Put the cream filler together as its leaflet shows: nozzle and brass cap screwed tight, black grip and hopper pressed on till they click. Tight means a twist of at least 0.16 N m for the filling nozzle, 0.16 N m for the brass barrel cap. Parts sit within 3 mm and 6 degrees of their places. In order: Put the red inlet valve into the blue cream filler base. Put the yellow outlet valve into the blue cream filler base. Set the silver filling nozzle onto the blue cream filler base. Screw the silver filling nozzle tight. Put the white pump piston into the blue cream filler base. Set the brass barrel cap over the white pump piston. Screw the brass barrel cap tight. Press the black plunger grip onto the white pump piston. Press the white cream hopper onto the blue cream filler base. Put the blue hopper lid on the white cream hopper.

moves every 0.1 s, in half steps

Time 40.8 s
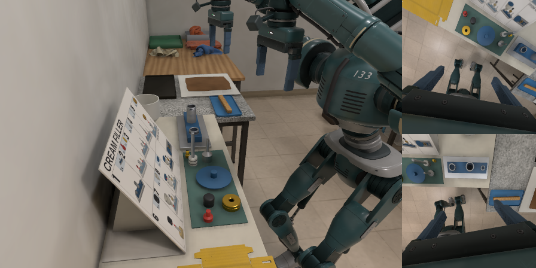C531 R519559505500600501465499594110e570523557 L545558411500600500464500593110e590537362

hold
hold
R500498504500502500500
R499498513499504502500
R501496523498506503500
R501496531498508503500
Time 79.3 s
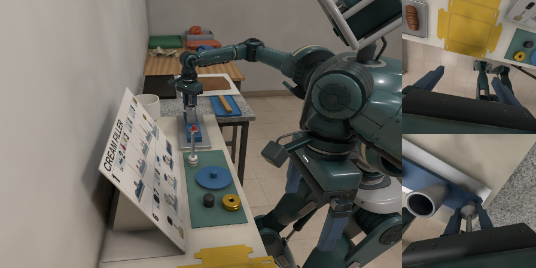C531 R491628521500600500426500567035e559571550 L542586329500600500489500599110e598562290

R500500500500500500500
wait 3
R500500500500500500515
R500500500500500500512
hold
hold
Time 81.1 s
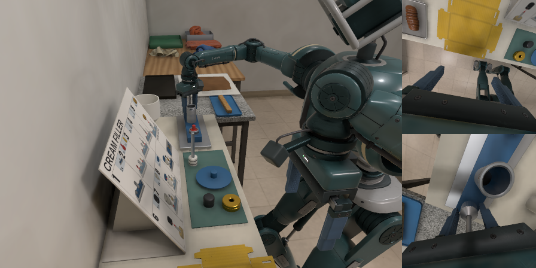C531 R491629521500600500436500423047e559571550 L542586329500600500489500599110e598562290

R500502500501388498500
R500500500501388498500
R500500500500386500500
R500500500500386500500e502494501 Le500502500
R500500500501388498500
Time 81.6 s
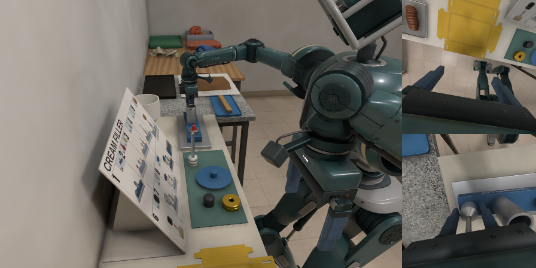C531 R491629521500600501532501405047e560572550 L542586329500600500489500599110e598562290

R500498500501386498500
R500500500499388497500
R499500502498386499500
R500500500500386500500
R500500500500386500500
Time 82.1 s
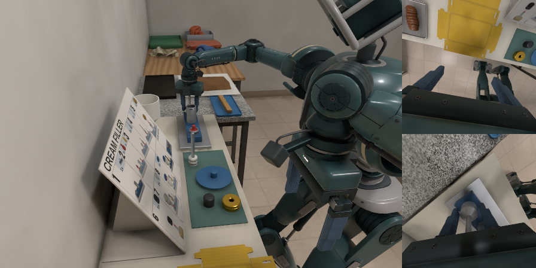C531 R491629521500600500598501478047e560572550 L542586329500600500489500599110e598562290

R500500500501388498500
R500500500501388498500e498494499 Le500502500
R500500500501390498460
R498500499500424500460
R500502500500466500460
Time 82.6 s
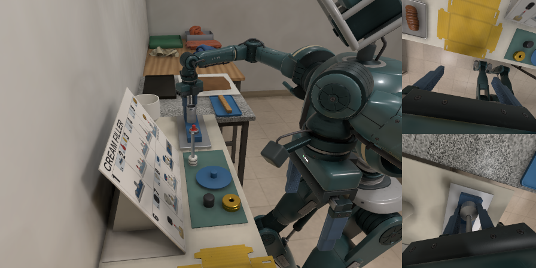C531 R491629521499600501581500559036e559571550 L542586329500600500489500599110e598563290

R500500500500494500464
R500500500500504500500
R500500500500538500500
R500500500500580500500
R500502500500606500500
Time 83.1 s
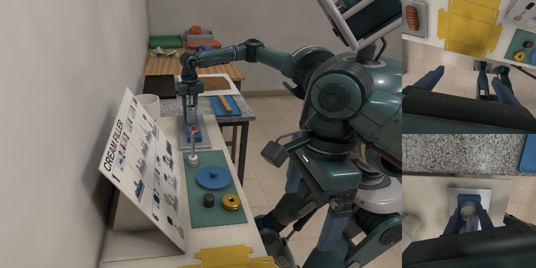C531 R491629521500600501593500536035e559572550 L542586329500600500489500599110e598562290

R500502500499614502500
R500502500499614502500e503498499
R500502500499612502500
R500502500501612503500
R502502501501612503500
